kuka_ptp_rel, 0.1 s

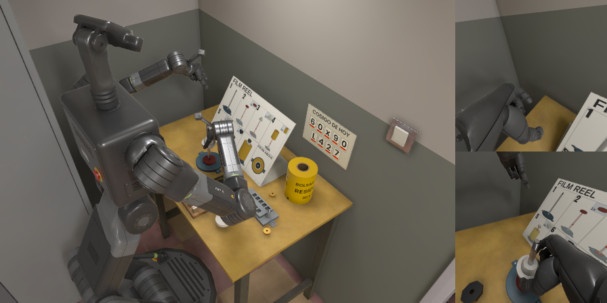R joints 38 13 -59 100 41 -63 40, 389 121 123, -25 38 -89, 84 55 0, 33, tips 15 13 124, 15 77 125, 6 45 63, -10 43 56, -22 41 51. L joints 31 47 -21 106 22 -83 91, 549 367 227, 42 -27 -87, -54 -84 0, 36, tips 15 -12 125, 16 -83 125, 6 -44 74, -10 -40 66, -22 -39 60. Torso joints 381. Base. Camera -234 -826 1097, 45 59 -67, 79 -61 0

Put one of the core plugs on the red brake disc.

R: PTP_REL {A1 -1.16, A2 -0.03, A3 -0.49, A4 -2.18, A5 -0.29, A6 2.52, A7 -1.45}
R: GRIP(18.3)
